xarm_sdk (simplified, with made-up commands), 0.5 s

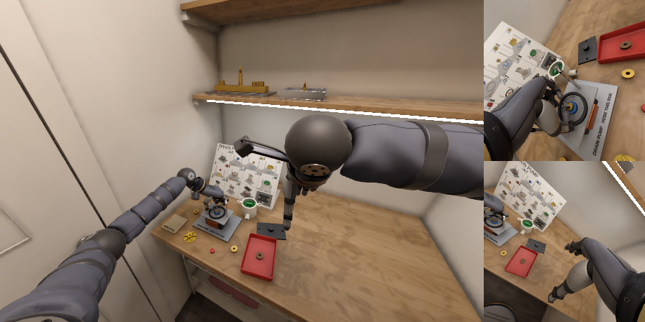R 440 35 382, 0 0 -100, 100 0 0, 96, tips 15 -12 123, 21 106 124, 4 106 125, -13 107 122, -28 104 102. L 609 355 96, 0 0 -100, -69 72 0, 17, tips 17 -25 106, 17 -69 108, 6 -43 74, -10 -40 66, -22 -39 59. Base. Camera 135 35 653, 81 33 -48, 38 -93 0
right.set_servo_cartesian([439.9, 35.0, 382.4, -180.0, 0.0, 90.0])
right.set_gripper_position(850)
right.move_thumb(14.9, -12.1, 123.1)
right.move_index(21.1, 105.7, 124.2)
right.move_middle(3.9, 106.3, 125.3)
right.move_ring(-12.6, 106.7, 121.6)
right.move_little(-28.2, 104.4, 102.2)
left.set_servo_cartesian([609.0, 355.1, 95.9, 180.0, -0.2, -136.1])
left.set_gripper_position(149)
left.move_thumb(17.1, -24.5, 106.5)
left.move_index(16.9, -69.2, 108.0)
left.move_middle(6.4, -43.5, 74.4)
left.move_ring(-9.7, -40.4, 65.6)
left.move_little(-21.7, -39.4, 58.7)
base.move(0.0, 0.0, 0.0)

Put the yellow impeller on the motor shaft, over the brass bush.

right.set_servo_cartesian([439.8, 34.8, 382.5, -180.0, 0.0, 90.0])
right.move_thumb(14.9, -12.0, 123.1)
left.set_servo_cartesian([544.0, 398.0, 151.2, 180.0, 0.0, -129.7])
left.set_gripper_position(151)
left.move_thumb(16.8, -24.6, 106.5)
left.move_index(16.7, -69.1, 108.0)
left.move_middle(6.3, -44.0, 74.3)
left.move_little(-21.6, -39.4, 59.1)
